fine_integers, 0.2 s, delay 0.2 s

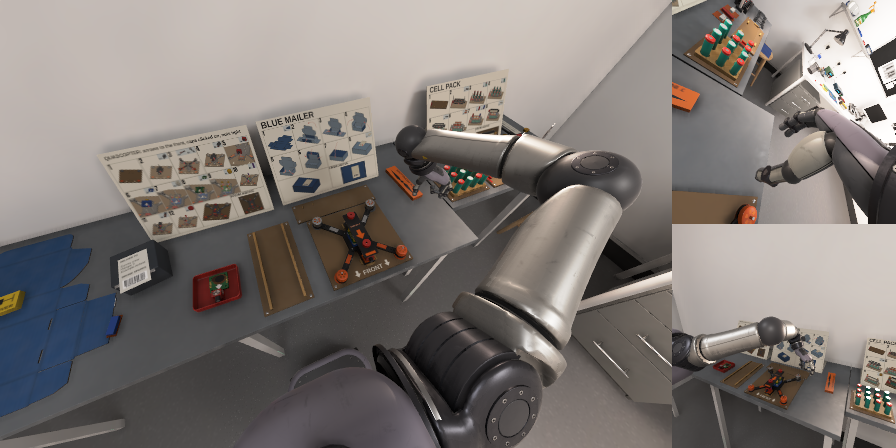R 431 -443 182, -1 0 -100, -41 -91 0, 59, tips 13 3 105, 20 75 106, 5 76 106, -8 34 55. Base. Head -22 55. Camera 117 -30 665, 53 -21 -82, -38 -93 0
43056,-44348,18220,30690,-6581,-116,5944,1265,350,10475,2017,7546,10553,538,7562,10574,-814,3392,5497,0,0,0,-3847,9614

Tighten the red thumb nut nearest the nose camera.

done
